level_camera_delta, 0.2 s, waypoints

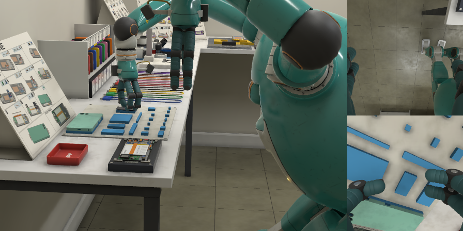R -127 433 1658, 3 100 -6, 41 -6 -91, 49, tips 0 -34 130, 12 32 131, -12 32 130. L 24 213 1088, 0 100 0, 9 0 100, 126, tips 0 75 145, 12 -74 147, -12 -74 147. Base. Camera 1251, 1 26 96, 100 -2 0

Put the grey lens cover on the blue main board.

R492499560503520501500t500500500i500500500m500500500 L500500501500500500500 B499500500
